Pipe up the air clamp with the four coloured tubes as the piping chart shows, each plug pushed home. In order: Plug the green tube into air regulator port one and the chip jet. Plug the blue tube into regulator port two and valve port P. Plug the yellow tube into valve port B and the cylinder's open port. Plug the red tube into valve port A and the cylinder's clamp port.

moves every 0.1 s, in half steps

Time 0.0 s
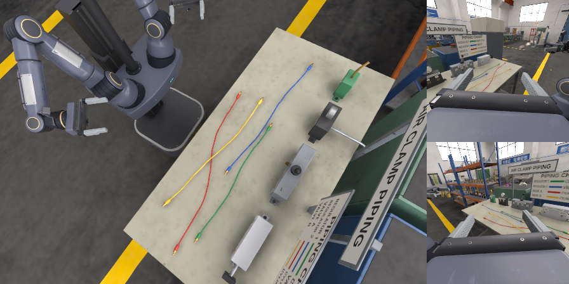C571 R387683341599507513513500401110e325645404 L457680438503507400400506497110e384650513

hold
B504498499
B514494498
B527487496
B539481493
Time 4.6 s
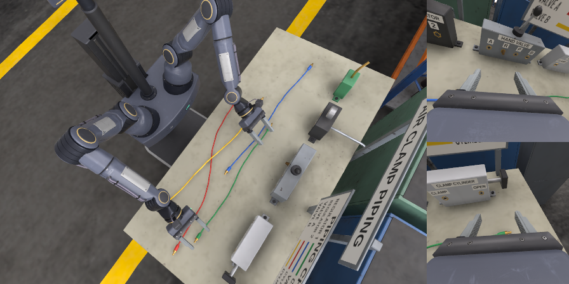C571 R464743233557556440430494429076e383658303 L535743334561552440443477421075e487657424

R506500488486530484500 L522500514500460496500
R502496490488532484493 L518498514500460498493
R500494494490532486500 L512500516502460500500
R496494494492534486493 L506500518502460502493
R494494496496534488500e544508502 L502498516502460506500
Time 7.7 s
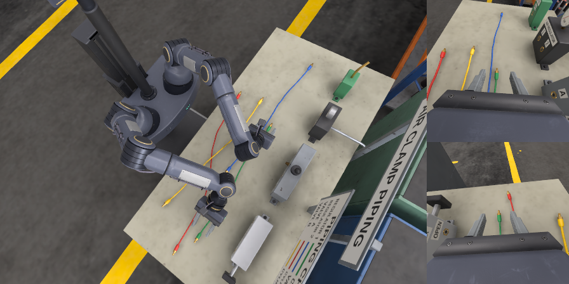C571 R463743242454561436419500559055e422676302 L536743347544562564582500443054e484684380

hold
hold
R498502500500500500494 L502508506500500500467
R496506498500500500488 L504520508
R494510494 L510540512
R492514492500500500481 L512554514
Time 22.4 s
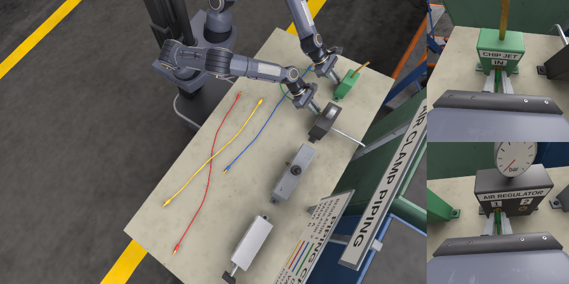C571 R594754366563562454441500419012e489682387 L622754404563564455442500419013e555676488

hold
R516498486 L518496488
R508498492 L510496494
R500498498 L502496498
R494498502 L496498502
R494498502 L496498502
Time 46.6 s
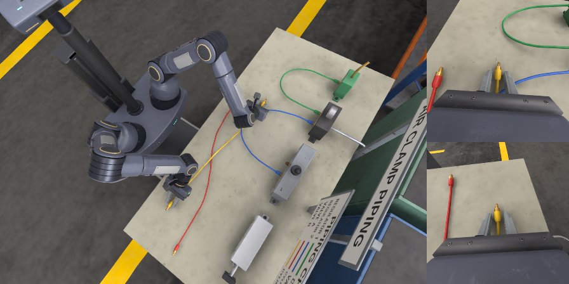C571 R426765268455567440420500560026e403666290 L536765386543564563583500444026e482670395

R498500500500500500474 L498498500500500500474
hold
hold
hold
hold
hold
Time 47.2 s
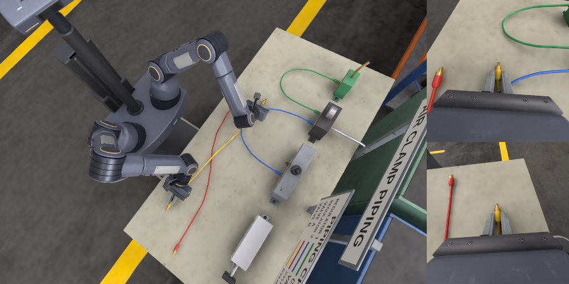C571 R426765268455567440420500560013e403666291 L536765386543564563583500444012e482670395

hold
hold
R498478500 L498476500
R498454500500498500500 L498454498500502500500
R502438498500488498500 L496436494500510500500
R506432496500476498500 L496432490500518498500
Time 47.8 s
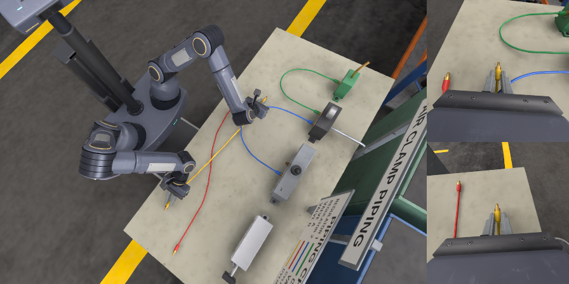C571 R427755267459567438416500555013e398661292 L535755385546564561580500440012e479665398

R512428492500468500500 L496426482500524498500
R514428490500464500500 L494428476500530500500
R518426486500462500500 L492426466502534500500
R520428486498462500500 L488428460500534500500
R524432484498464500500 L486432450500536500500
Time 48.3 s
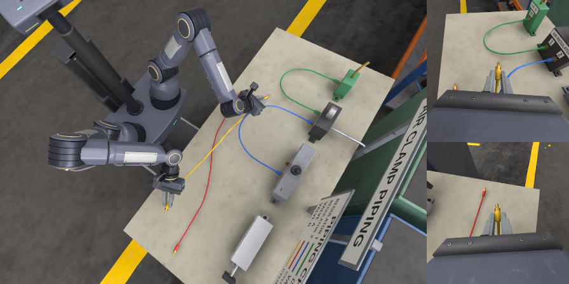C571 R431737264482567428403500524013e382651297 L533736376562564545559500420012e469655406

R528434482500464500500 L484434442500538500500
R532440478500464500500 L480440434500538500500
R534448476500466500500 L478448430500536500500
R538456476500468500500 L478456424500538500500
R540462474498470498500 L478462418500538500500
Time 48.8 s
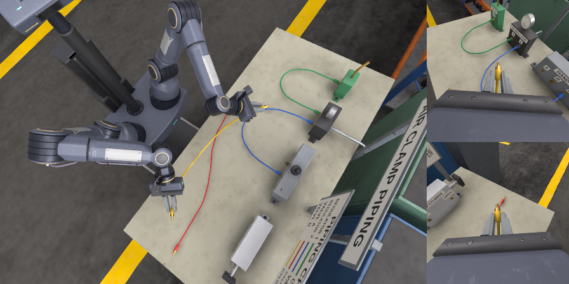C571 R441723258504567426400500494013e369647300 L528722357574564522528500404012e462650411

R542472472498472498500 L478472414500538500500
R544482472500472500500 L476482412500538500500
R546492470500472500500 L478494410500538500500
R548502470500472500500 L478502408498538500500
R548512470500470498500 L482512410498538500500
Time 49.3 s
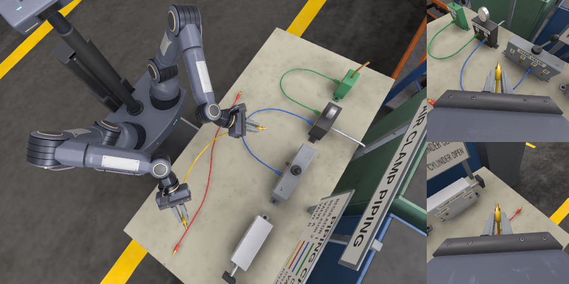C571 R453721250523567429405500468013e369648299 L523720333577564495494500400012e462650407

R548520470500468498500e510516472 L484520414498538500500
R548530470500466500500 L486530416500538500500
R550538470500464500500 L490538418500538500500
R548544474500462498500 L494544426500536500500
R546550476500462498500 L498550430498536500500
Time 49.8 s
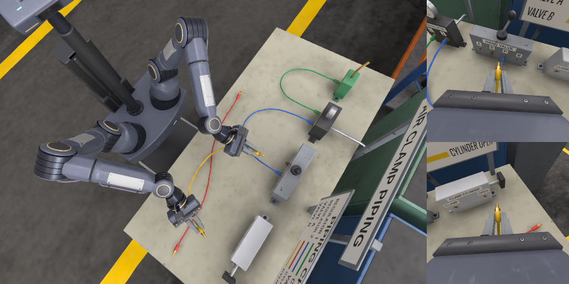C571 R467730241545567441420500440013e372653291 L520730311571564470461501408012e467655398

R544552478500462500500 L502552438498534500500
R544554478500462500500 L506554444500534500500
R544558478500466498500 L512560448500524500500
R544562476500474498500 L518562452498514500500e536550458
R546566472500484500500 L528566456
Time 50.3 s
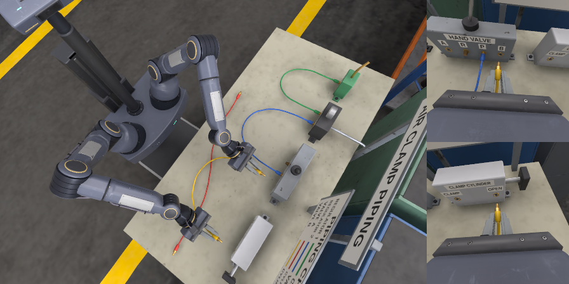C571 R479747234560567456441500419013e379663280 L523746296562564455442500419012e475665389

R546560470 L536560462
R536538476 L532538470
R526518482 L524518480
R514504492 L514504492
hold
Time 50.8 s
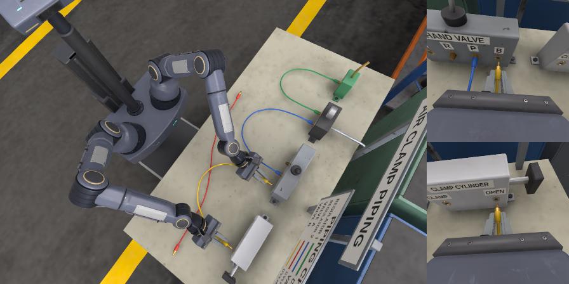C571 R486754229561567457442500419013e388672274 L530754290562564455442500419012e480674382

hold
R498496502
hold
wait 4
R498498504 L500498504
hold
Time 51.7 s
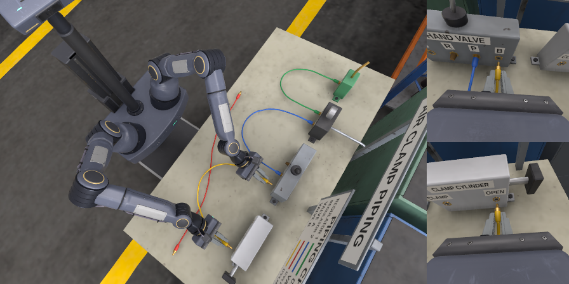C571 R486754229561567457442500419013e388672274 L530754290562564455442500419012e480674382

hold
R500498504
hold
R502498502 L500498500
R506498498 L504500498
R510498496 L508500494
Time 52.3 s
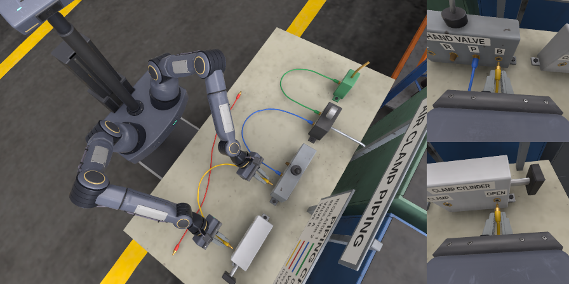C571 R487754229561567457442500419013e388672274 L531754290562564455442500419012e480675381

R512498494 L512500494
R512498494 L512498494
R512498492 L512498492
R512498494 L510498492
R510498494 L510498494
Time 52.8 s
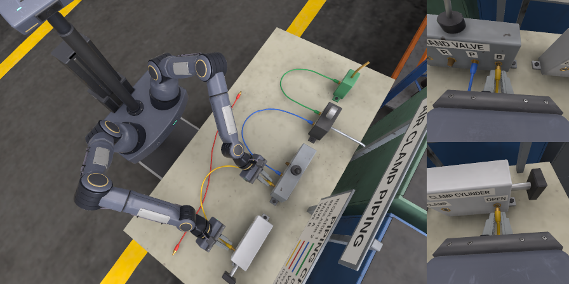C571 R490754227560567457442500419013e390675272 L534754288562564456442500419012e481677380

R510498496 L510498494
R510498496498500498500
hold
hold
hold
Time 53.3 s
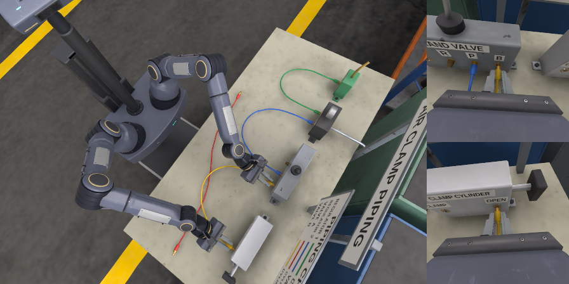C571 R491754226560567456441500419013e391676272 L534754287562565456442500419012e481678380

R512498494 L510498494
R516498490 L516498490
R522498486 L522498486
R528498482 L528498482
R532498478 L532498478
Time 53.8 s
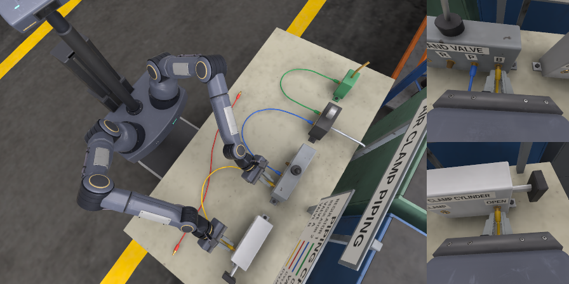C571 R492754226559568457441500419013e391678271 L535754287561566457442500418012e482680379

R536500476 L536498476
R534500478
L528498482
R528498482
hold
R526498484
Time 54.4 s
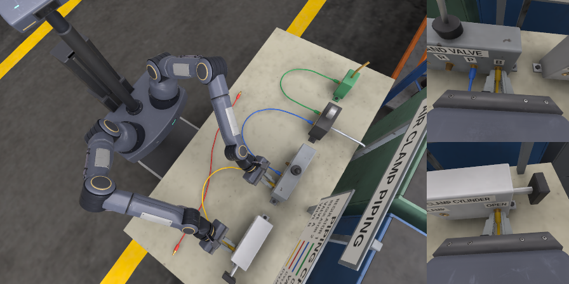C571 R493754225558569457441500419013e392681270 L536754286561566457442500419013e482681378

R518498490 L520498488
R510496496 L510498494
R502496502 L502498500
R496498506 L496498504
R496498506 L496498506
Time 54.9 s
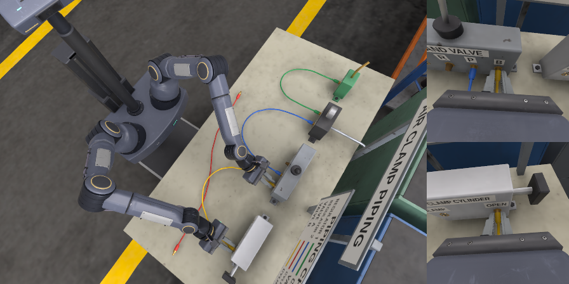C571 R493754225560567457441500419013e392677271 L536754286562565456442500419013e482679379

R496498506
L496498504500500498500
hold
R496496506500500500527 L496498506500500500527
L494498506500500500500
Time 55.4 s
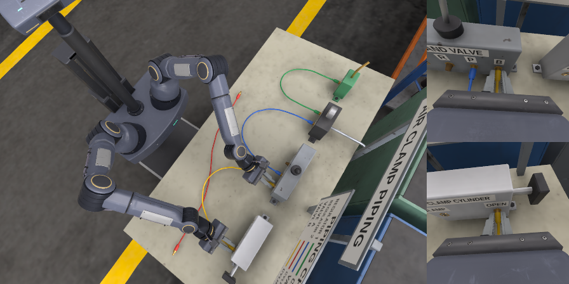C571 R493754225561567456441500419013e391677272 L536754286562564455442500419013e481679379

hold
hold
hold
hold
hold
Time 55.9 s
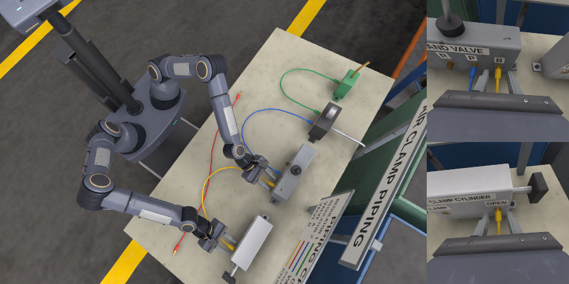C571 R492754226561567456442500419040e391677272 L536754287562564455442500419040e481678379

hold
R498496504 L498494502
R492486506 L492482510
R486474510 L484468520
R478466510498510498500 L474456542498492498500
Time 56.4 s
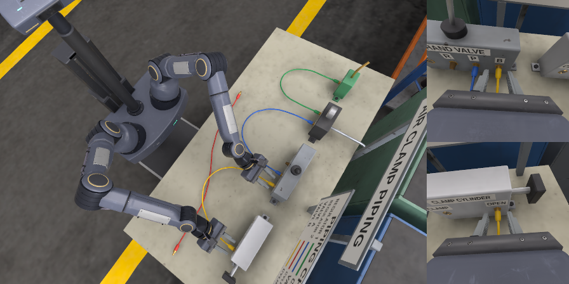C571 R491752226560567456441500419040e389675273 L534751288562564455442500419040e480675381

R474464510496520496500 L470452562498484496500
R472466510494528494500 L470458574496474494500
R470470506492532494500 L476470574496466494500
R468474504492534494500 L476478576496462494500
R466476504492534494500 L478480578498460494500
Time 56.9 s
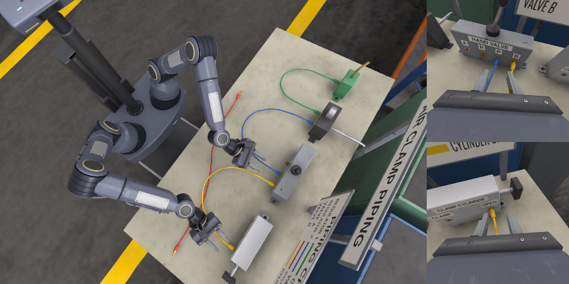C571 R484744228551561439423499436040e390665281 L527742306575559470463499407040e473663389

R464478504492532494500 L478484580498460492500
R462480504492532496503 L476486582498460494503
R458482504492534496500 L476490584500460494500
R458486506494534498505 L476492582500460496505
R456490506496534498500 L476496586500460498500
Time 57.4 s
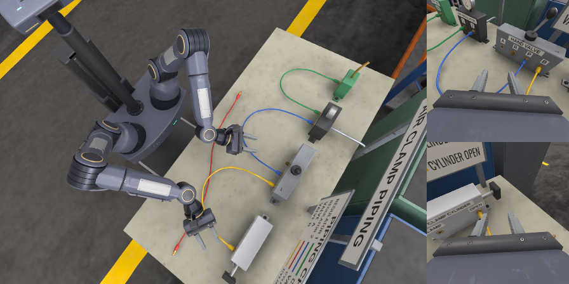C571 R474739229532555423408499461045e391662286 L521739327584555497497499400045e467658390

R456492506496534500500 L476496584500460498500
R456492506498534500500 L476498584502460500500
R454496506500534500504 L474500584502460502504
R454498506500534500500 L472500584500460502500
R454500506500534500500 L472502584498460502500
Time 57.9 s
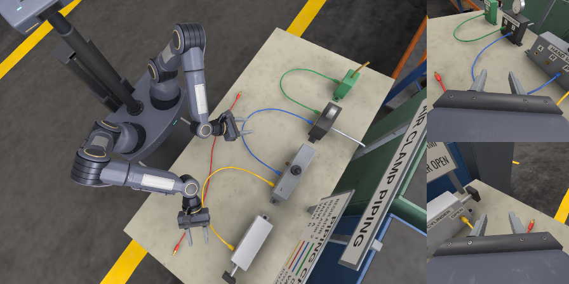C571 R462738230507553416400499491049e394661288 L515738349579555527533499405049e465655393

R454502506502534500500 L474504582498462504500
R456504508504534500500 L474504582498460506500
R456506508506532500500 L472506580498460508500
R456508508506532498500 L472508578496462508500
R454510508506534498500 L472510580494462508500
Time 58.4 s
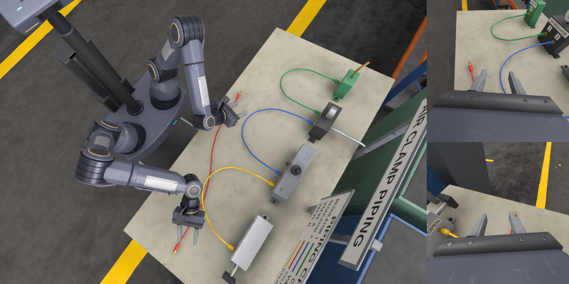C571 R450739231482557420402500522049e396662288 L508740370562560551564499423049e464653399

R458512508506534498500 L472510576494462506500
R462516506506532498500 L472514576494462506500
R466518506506530496500 L474514568494466506500
R476514506506522496500 L480516552494472506500
R484512506504516498500 L486514536496480504500
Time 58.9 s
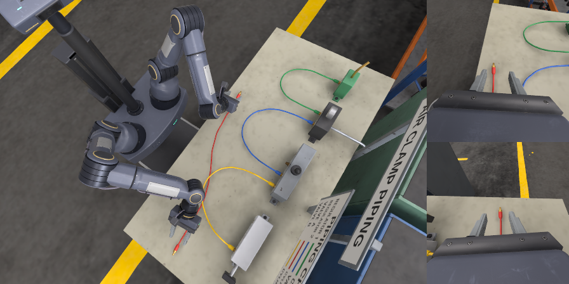C571 R441744233463562431412500547049e398665287 L502744388541566563584499446049e464651407

L492508518498490502500
hold
hold
hold
R492510490500500500489 L504510510500500500489
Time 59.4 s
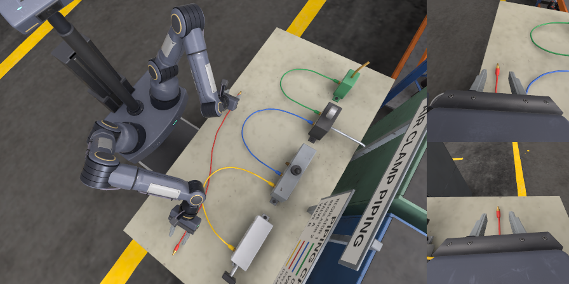C571 R440745233461562432413500550049e399666286 L501745390537567564587500450049e464651407

R486526478500500500477 L512526522500500500477
R478550464500498500500 L520550534
R476566458 L524566540
R480572466 L518570534
R490560482500498498500 L508560518
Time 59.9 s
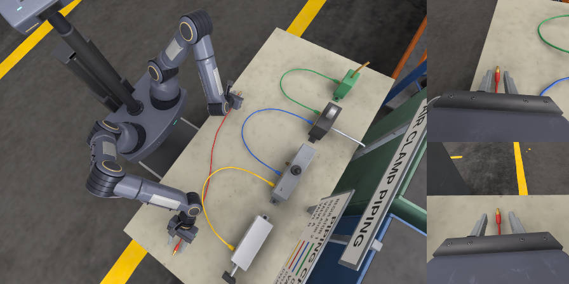C571 R436760224461562432413500550040e400672281 L506760398537567565587500450026e470656405

R494542494 L502542508
R494526500 L500526504
R498512502 L498512502
L498504500
hold
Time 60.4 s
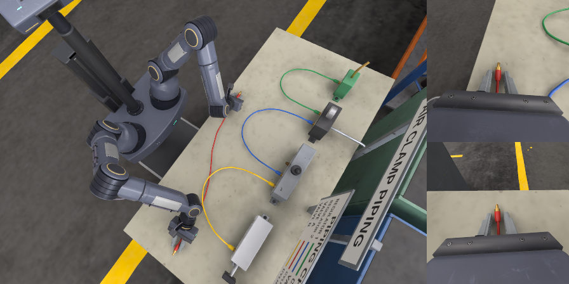C571 R435765224462562432413500549026e402675280 L506765399537567565587500450026e474659401

R500500502502500500474 L500498500500498500474
hold
hold
hold
hold
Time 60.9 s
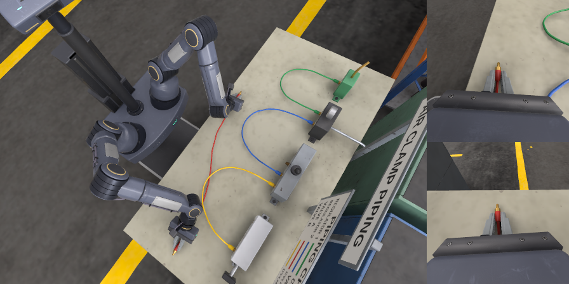C571 R435765224462563432413500549012e402675280 L506765399536567565587500451012e474659401

L498500500
R498500502500500500500 Le506504504
hold
hold
R498478502 L498476500
R500454502500498500500 L500452500500502500500
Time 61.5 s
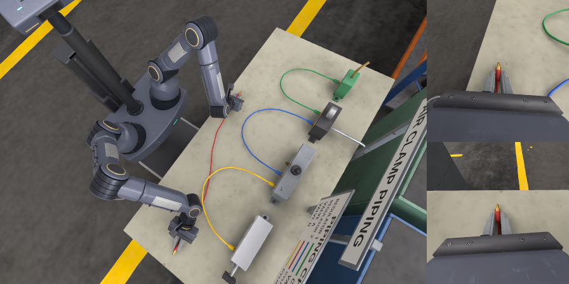C571 R435764224462563432413500549012e401674280 L506764399536567565587500451012e473659403

R502434504500492500500 L500436498500508500500
R504428504500486500500 L502432496500516500500
R508418506500478500500 L506420492500526500500
R514410510500470500500 L510410486500534500500
R518408514500466500500 L512408482500536498500
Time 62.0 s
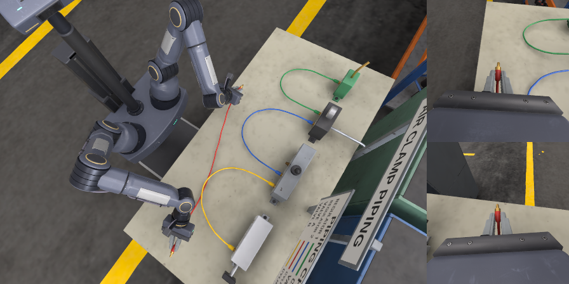C571 R437744225473563427406500534012e391662285 L508744396547567557577500436012e461649416

R520408516500466500500 L514408478500538498500
R526408522500466500500 L518410470500540500500
R530412528500466500500 L520412466500538500500
R538414534500464498500 L524416458500540500500
R540422538500466498500 L526422452500538498500
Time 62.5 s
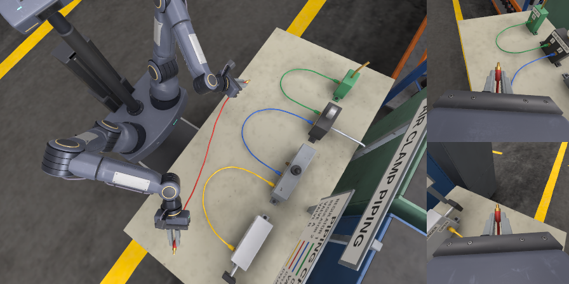C571 R445720231498563422400500503012e376652294 L513721388564567537550500413012e448644430

R548428544500466500500 L530426442500540498500
R556436550498464500500 L534436434500540500500
R562450554500466500500 L538452428500538500500
R568464558500466500500 L544466420500540498500
R574486558500466498500 L548486416500540498500
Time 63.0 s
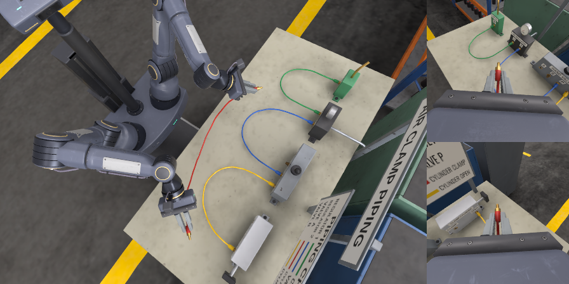C571 R461706244522563425404500471012e372649298 L523706369573567512516500401012e447644430

R574506556500466498500 L548504418500538500500
R570524550500468500500 L546524422500538500500
R566538544500468500500 L544540426498540498500
R562550536500468500500 L540552432498540498500
R558558530500468498500 L538562436500540500500
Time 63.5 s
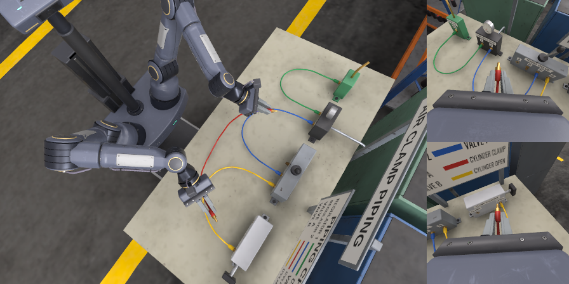C571 R480713257543563435417500444012e380651296 L535713349573566486481500402012e457647422

R552566522500468498500 L536568444500540500500
R550574518502468500500 L534574448498540500500
R546574512500468500500 L530576454498538500500
R544576508500468500500 L528580456500536500500
R542582502500476500500e542544464 L530588460500528500500
